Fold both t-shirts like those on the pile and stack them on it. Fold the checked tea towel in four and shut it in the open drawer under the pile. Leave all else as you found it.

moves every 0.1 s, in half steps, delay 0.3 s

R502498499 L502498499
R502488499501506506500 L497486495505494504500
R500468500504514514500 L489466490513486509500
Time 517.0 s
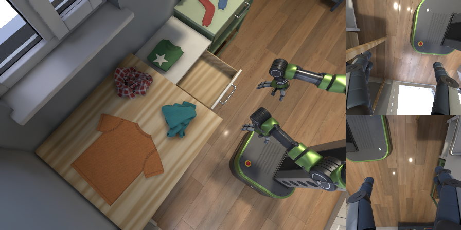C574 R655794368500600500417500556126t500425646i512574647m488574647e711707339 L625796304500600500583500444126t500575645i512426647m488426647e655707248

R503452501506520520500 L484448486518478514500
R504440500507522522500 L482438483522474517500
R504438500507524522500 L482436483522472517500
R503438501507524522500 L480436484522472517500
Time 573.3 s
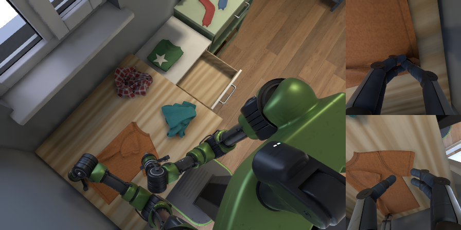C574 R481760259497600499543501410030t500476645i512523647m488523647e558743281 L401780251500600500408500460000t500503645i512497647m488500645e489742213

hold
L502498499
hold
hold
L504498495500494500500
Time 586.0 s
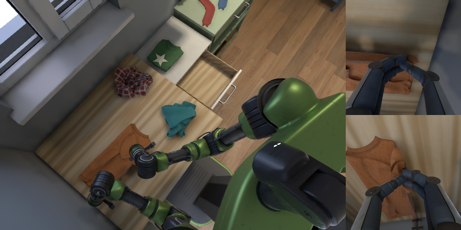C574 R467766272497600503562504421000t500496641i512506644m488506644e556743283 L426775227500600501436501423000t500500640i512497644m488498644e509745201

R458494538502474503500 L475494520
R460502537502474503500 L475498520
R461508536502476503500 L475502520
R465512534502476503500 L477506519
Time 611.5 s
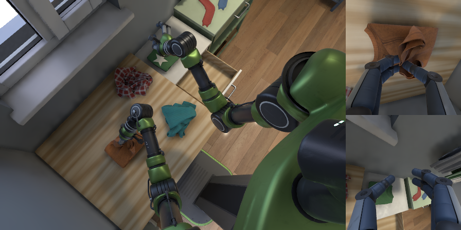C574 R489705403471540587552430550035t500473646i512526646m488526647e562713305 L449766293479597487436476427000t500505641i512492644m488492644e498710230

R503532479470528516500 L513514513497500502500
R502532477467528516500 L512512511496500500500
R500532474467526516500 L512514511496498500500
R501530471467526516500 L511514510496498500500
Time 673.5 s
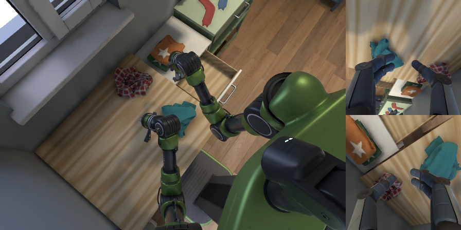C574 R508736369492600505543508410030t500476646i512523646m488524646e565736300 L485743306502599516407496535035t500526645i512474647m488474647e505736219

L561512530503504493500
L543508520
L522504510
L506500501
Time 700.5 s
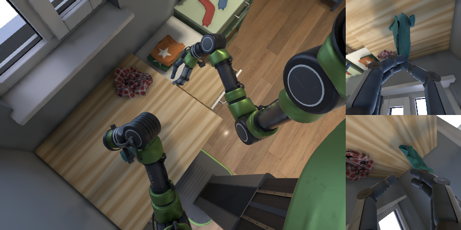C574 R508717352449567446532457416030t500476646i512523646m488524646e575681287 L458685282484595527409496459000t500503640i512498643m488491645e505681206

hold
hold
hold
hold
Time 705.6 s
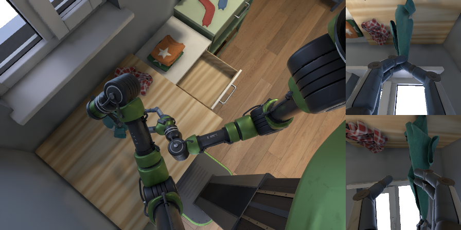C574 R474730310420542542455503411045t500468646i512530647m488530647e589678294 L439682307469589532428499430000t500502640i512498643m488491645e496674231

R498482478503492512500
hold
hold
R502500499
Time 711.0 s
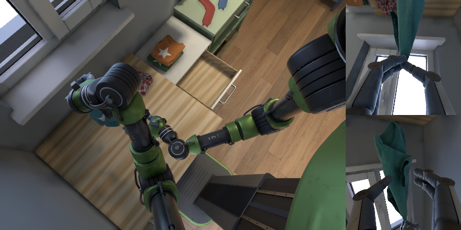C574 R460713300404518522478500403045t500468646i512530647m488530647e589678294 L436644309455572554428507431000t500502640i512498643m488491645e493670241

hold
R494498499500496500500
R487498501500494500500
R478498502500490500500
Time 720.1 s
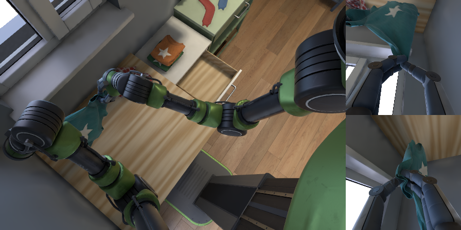C574 R436689321443582493544523413000t500495646i512504646m488506648e556678293 L403654276462586534439505421000t500502640i512498643m488491645e476670231

R489464505510492482500 L481532481494496494500
R490464504510492482500 L480532484495496496500
R490464504510492482500 L482534486495496496500
R490466504508492483500 L484534486495496496500
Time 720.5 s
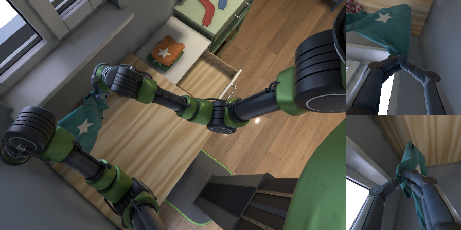C574 R434683322453588495551523417000t500495646i512504646m488506648e547675295 L398660272464588531441504419000t500502640i512498643m488491645e476670229

R489466502509492485500 L485534488495496496500
R491466501508494486500 L486534490495496496500
R493466500508494486500 L486534490496496498500
R493468500508494486500 L489532490496496498500
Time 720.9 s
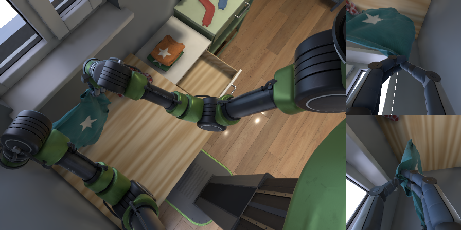C574 R432677323463593498558522421000t500495646i512504646m488506648e538672296 L394666270466590527443503418000t500502640i512498643m488491645e476671227

R492470498508494486500 L490532492496496498500
R492470498509494487500 L491530494496498498500
R493474497507494489500 L493530493496498498500
R494476499505494490500 L494526494498498497500
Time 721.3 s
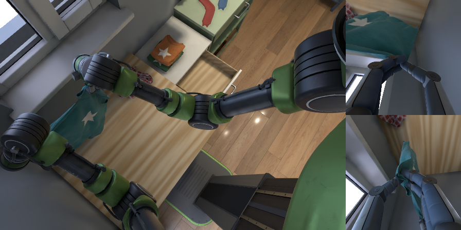C574 R431672323471596501562520424000t500495646i512504646m488506648e530668297 L391672268467591524445502416000t500502640i512498643m488491645e476671226

R497482499 L498518497
hold
hold
L504498500498500501500
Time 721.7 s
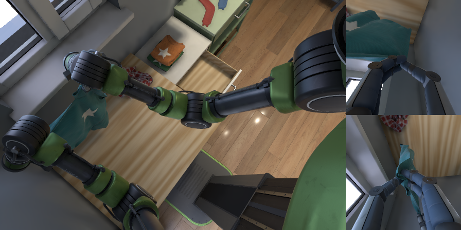C574 R429668323478598505567518428000t500495646i512504646m488506648e524665297 L390678267469592522446501416000t500502640i512498643m488491645e476672225

R504498500
hold
hold
hold
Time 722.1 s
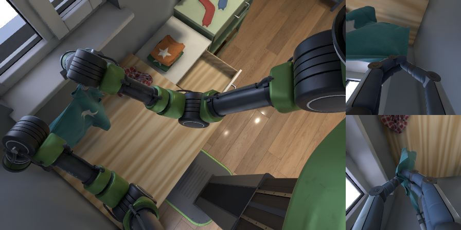C574 R428666323480598505567517428000t500495646i512504646m488506648e523664297 L389679267469593521447502415000t500502640i512498643m488491645e476672225

hold
R504498502
hold
hold
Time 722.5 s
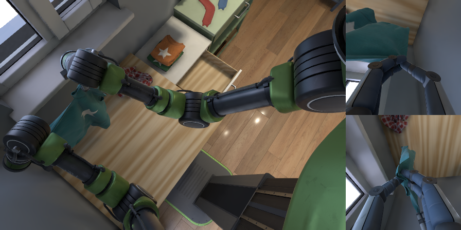C574 R429666323480598505567518428000t500495646i512503646m488506648e523664297 L389679267469593521447501415000t500502640i512498643m488491645e476672225

hold
hold
hold
hold
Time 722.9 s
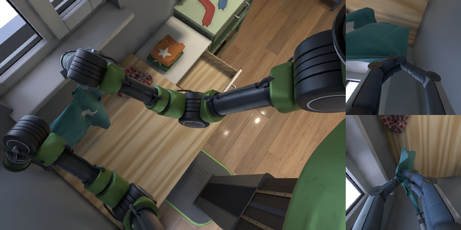C574 R429666323480598505567517428000t500495646i512503646m488506648e523664297 L389679267469593521447501415000t500502640i512498643m488491645e476672225

hold
hold
hold
hold
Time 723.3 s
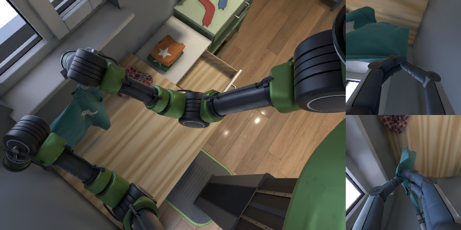C574 R429666323480598505567517428000t500495646i512504646m488506648e523664297 L389679267469593521447501415000t500502640i512498643m488491645e476672225

hold
hold
hold
hold
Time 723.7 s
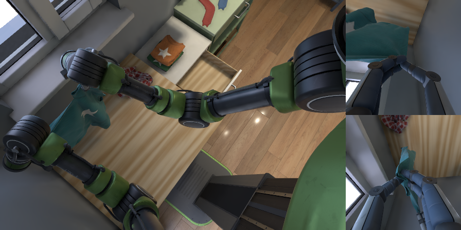C574 R429666323480598505567517428000t500495646i512503646m488506648e523664297 L389679267469593521447501415000t500502640i512498643m488491645e476672225

hold
hold
hold
hold
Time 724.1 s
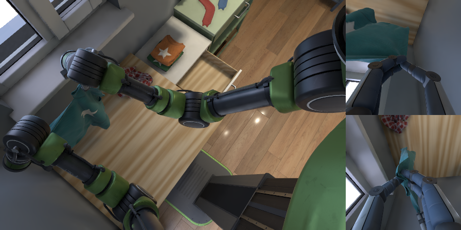C574 R429666323480598505567517428000t500495646i512504646m488506648e523664297 L389679267469593521447501415000t500502640i512498643m488491645e476672225

hold
hold
R498492508 L498498508
R493488516 L493498519
R487484525 L488498529
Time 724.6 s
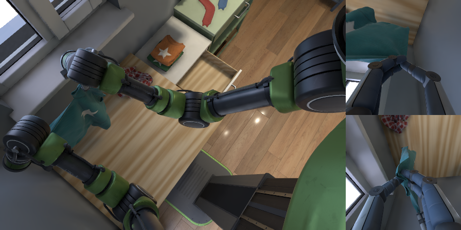C574 R429666323480598505567517428000t500495646i512504646m488506648e523664297 L389679267469593521447501415000t500502640i512498643m488491645e476672225

R486482530 L486496535
R482480532 L484496538
R482478535 L484498538
R480478536 L482498539
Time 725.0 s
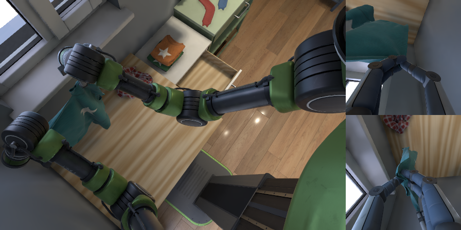C574 R427665326480598505567517428000t500495646i512504646m488506648e521662298 L388679270469593521447501415000t500502640i512498643m488491645e475671227

R479476539 L483498541
R479476539 L481496545
R479474539 L481498545
R479476539 L480496543
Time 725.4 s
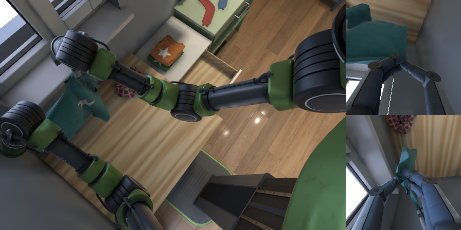C574 R423661332480598505567517428000t500495646i512504646m488506648e517659301 L384679277469593521447501415000t500502640i512498643m488491645e471668231

R479476539 L480498543
R479476539 L482498542
R480476536 L483498541
R481476533 L484498538
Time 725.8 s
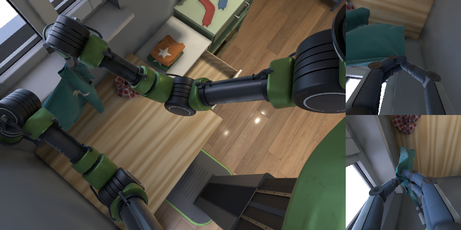C574 R419657339480598505567517428000t500495646i512504646m488506648e512654305 L380679285469593521447501415000t500502640i512498643m488491645e467664236

R484478531 L485496536
R485482528 L487496532
R487484525 L488496526
R493488516 L495498518
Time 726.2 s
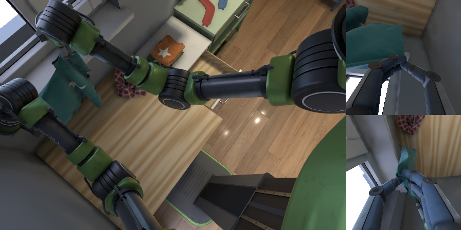C574 R415654345480598505567517428000t500495646i512504646m488506648e508650309 L377679291469593521447501415000t500502640i512498643m488491645e464660241

L500498507
hold
hold
hold
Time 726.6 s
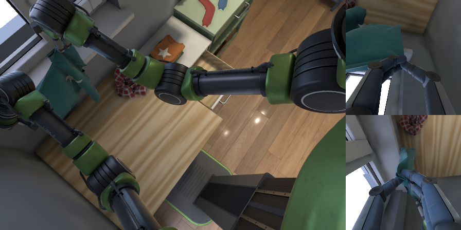C574 R412652350480598505567517428000t500495646i512504646m488506648e506646311 L374679297469593521447501415000t500502640i512498643m488491645e461657244

hold
hold
hold
R503502501 L502500499
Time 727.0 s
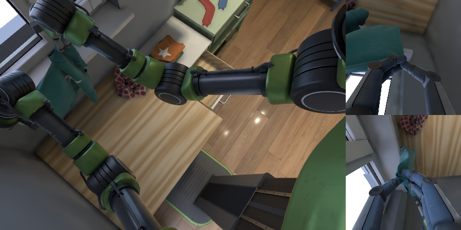C574 R412651350480598505567518428000t500495646i512504646m488506648e506646312 L375679297469593521447501415000t500502640i512498643m488491645e461657244

R504512500e497512502 L502512499e495510503
R504528500e497528502 L502528499e495528503
R503546498e498546501 L504548500e497544502
R502560499e500552500 L503560501e498550501
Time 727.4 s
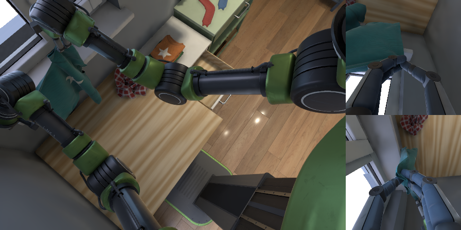C574 R412652350480598505567518428000t500495646i512503646m488506648e506646312 L374679297469593521447501415000t500502640i512498643m488491645e461657244

R502560499e500552500 L503560501e498550501
R503556501e500550500 L502556499e497548502
R504548500e498548501 L503548498e497546502
R504546500e498546501 L503546498e497546502
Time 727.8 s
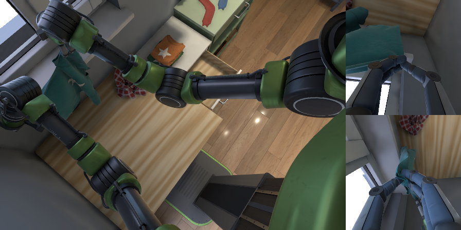C574 R412660350480598505567518428000t500495646i512504646m488506648e506653312 L374688297469593521447501415000t500502640i512498643m488491645e462664244

R504546500e497546502 L503544498e495546503
R503538498e494544501 L502538499e493544504
R502522499e492530503 L502524499e493532504
hold
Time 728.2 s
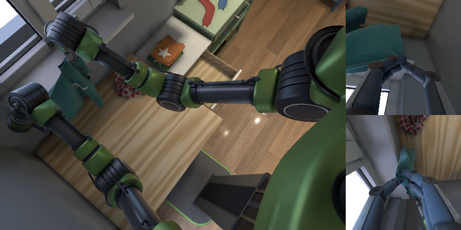C574 R412670350480598505567518428000t500495646i512504646m488506648e506662311 L374697297469593521447501415000t500502640i512498643m488491645e462673244

R503498501
hold
L504498500
L504498500
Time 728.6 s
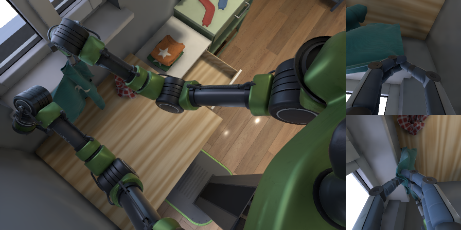C574 R412674350480598505567517428000t500495646i512504646m488506648e505668312 L374702297469593521447501415000t500502640i512498643m488491645e461679244

hold
hold
hold
hold
hold
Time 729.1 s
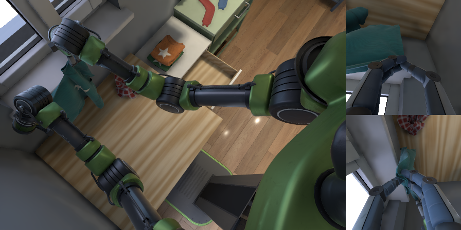C574 R412674350480598505567517428000t500495646i512504646m488506648e505668312 L374701297469593521447501415000t500502640i512498643m488491645e461679244

hold
hold
hold
hold
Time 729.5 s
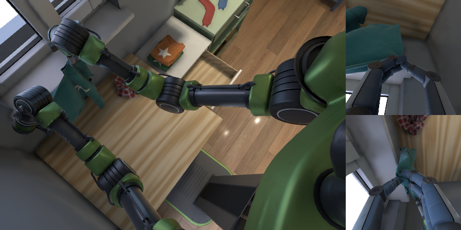C574 R412674350480598505567517428000t500495646i512504646m488506648e505668312 L374701297469593521447501415000t500502640i512498643m488491645e461679244

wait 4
R512508490 L510506489
R522516482 L519516481
R531524474 L525524472
R533526470 L529526470
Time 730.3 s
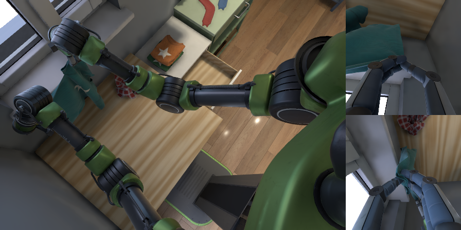C574 R412674350480598505567517428000t500495646i512504646m488506648e505668312 L374701297469593521447501415000t500502640i512498643m488491645e461679244

R534530467 L530528469
R534532467 L530530469
R535534466 L532532468
R536536468 L534532467
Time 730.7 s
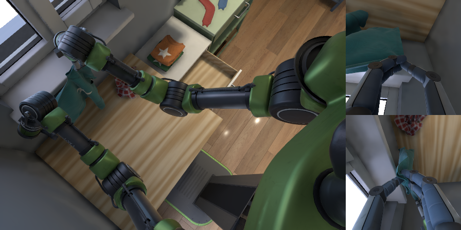C574 R416677346480598505567518428000t500495646i512503646m488506648e509673309 L378705293469593521447501415000t500502640i512498643m488491645e465683241

R538538467 L533532465
R539540464 L533534465
R539540461 L534536464
R540542463 L534538464
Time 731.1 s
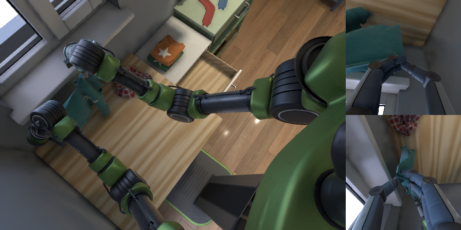C574 R422684340480598505567518428000t500495646i512504646m488506648e515679306 L383711287469593521447501415000t500502640i512498643m488491645e470688236

R540544463502500499500 L534538464499500498500
R540546463 L534540464498500497500
R542548462503500501500 L534540464498500497500
R542548462 L534542464498500497500
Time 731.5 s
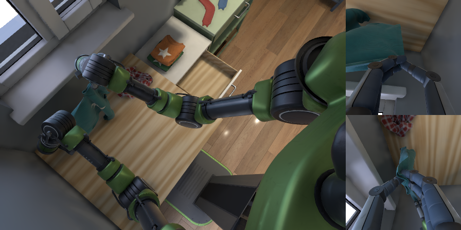C574 R428691334479598505567518428000t500495646i512504646m488506648e523686302 L388717281469593521447501415000t500502640i512498643m488491645e476693230

R542550462 L536544463498500497500
R541552460501500502500 L536546463497502495500
R542554462 L536546463497502495500
R541554460503500501500 L534546464495502496500
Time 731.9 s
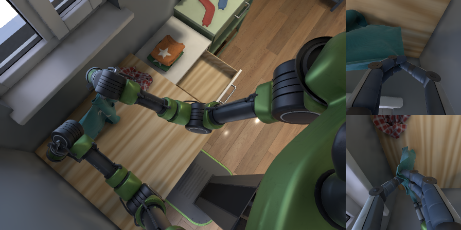C574 R435700327479598506567519428000t500495646i512503646m488506648e532692297 L394725275470593520447501415000t500502640i512498643m488491645e482697224

R542556462503500501500 L533548463
R541556460 L533550463497500495500
R544558461501500502500 L533550463497500495500
R544556461501500502500 L534548464497500495500
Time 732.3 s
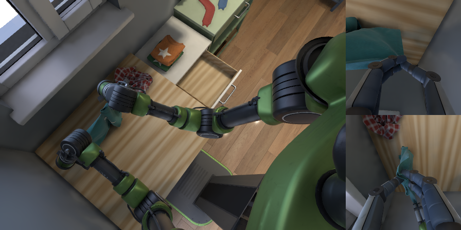C574 R442709321479597507567520429000t500495646i512503646m488506648e542696294 L400733269473595518446501416000t500502640i512498643m488491645e488699218

R544558461 L534550464
R544558461503500501500 L535548466498502497500
R546558460 L535548466497502495500
R542554462501500502500 L534544467
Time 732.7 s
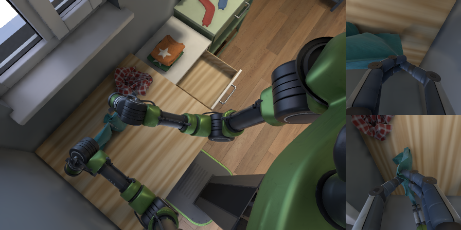C574 R449719314478597509567521429000t500495646i512503646m488506648e553700291 L405742262476596517446501416000t500502640i512498643m488491645e494701213

R531536474501500502500 L523530476
R516518488 L513514487497500499500
hold
hold
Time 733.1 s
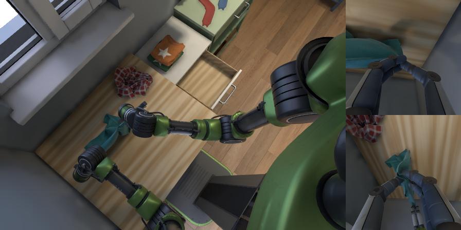C574 R456729307478597510567523429000t500495646i512503646m488506648e564702289 L411751256478596515445501417000t500502640i512498643m488491645e500702208

hold
hold
hold
hold
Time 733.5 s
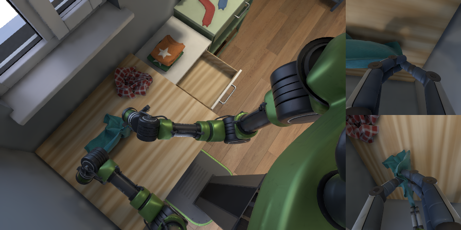C574 R458732305477597510567523429000t500495646i512503646m488506648e566702289 L412753254479597514445500417000t500502640i512498643m488491645e501702207

R503498498
hold
R502498499
hold
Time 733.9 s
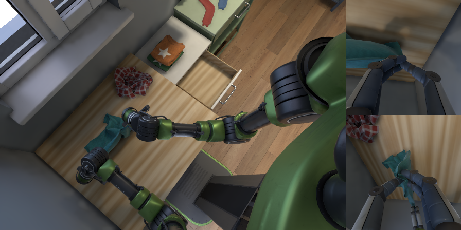C574 R458732305477597510567523429000t500495646i512503646m488506648e566702289 L413752254479597514445500417000t500502640i512498643m488491645e501702207

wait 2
R518518487 L514514489499500498500
R532536473501500502500 L526530477
R545552462503500501500 L535542466498502497500
R548552460503502501500 L537540465498502497500
R548552460 L539538464497502495500
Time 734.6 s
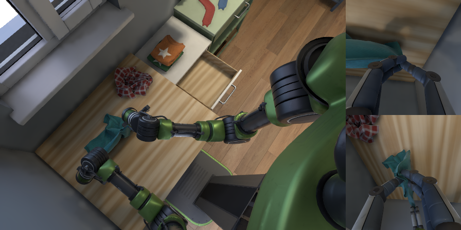C574 R458732304477597510567523429000t500495646i512503646m488506648e567702289 L413753254479597514445500417000t500502640i512498643m488491645e501702207

R547552461502504499500 L537538465497500495500
R547554461502504499500 L535536466497500495500
R548552463502504499500 L535536466496500493500
R547550461502504499500 L536534468496500493500
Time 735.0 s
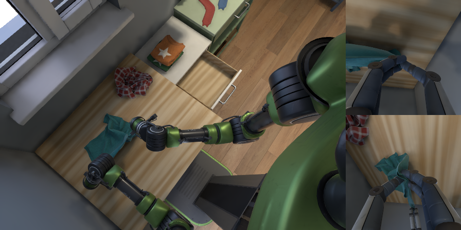C574 R465740299477597512566524429000t500495646i512504646m488506648e575702290 L418759249481597513444500417000t500502640i512498643m488491645e507702202

R548548463 L538532467495500492500
R545544462502504499500 L538530467493500493500
R546542464 L538528467493500493500
R545538462501504497500 L538526467495500492500
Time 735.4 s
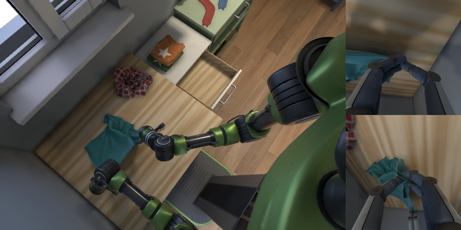C574 R474751291478597513564525427000t500495646i512504646m488506648e581702291 L425767242485598511444501417000t500502640i512498643m488491645e511702199

R543536463499504498500 L535520466495500492500
R544534465498504497500 L537516465496500493500
R543534466495504496500 L537512465496500493500
R543530466495504496500 L538510467497500495500
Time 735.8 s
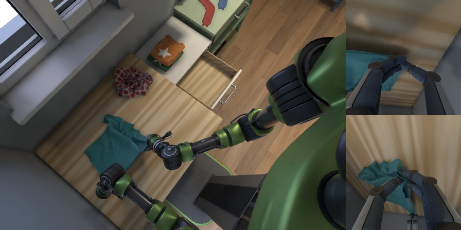C574 R481759285479597515563525426000t500495646i512504646m488506648e585702294 L431772236490599507444500417000t500502640i512498643m488491645e515702196

R541528467495506496500 L538510467497500495500
R541526467 L536508468497500495500
R539526468498504497500 L536508468497500495500
R537524469497504495500 L535506469495500496500
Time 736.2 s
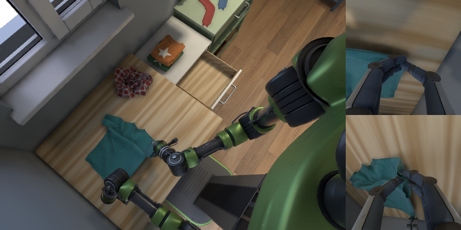C574 R488764279480597514562523425000t500495646i512504646m488506648e586701296 L437775231494600505444500417000t500502640i512498643m488491645e519701193

R536522471 L535506469
R534520472495504496500 L533504470498500497500
R532518473496504498500 L533504470498500497500
R532518475496504498500 L532502473498500497500
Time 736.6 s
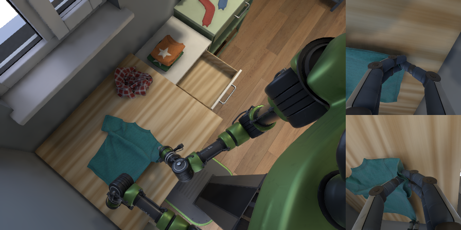C574 R494769273482598513560521423000t500495646i512504646m488506648e587701297 L443776225497600503444501417000t500502640i512498643m488491645e524700190

R528514478498504497500 L531500474498500497500
R521510485 L520498483
L511500491499500498500
L503500498
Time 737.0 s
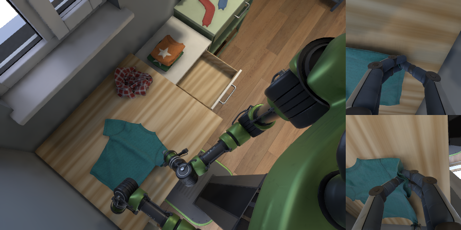C574 R501773268485598511558518420000t500495646i512504646m488506648e586701299 L450778219499600501444500417000t500502640i512498643m488491645e529698187

hold
hold
hold
hold
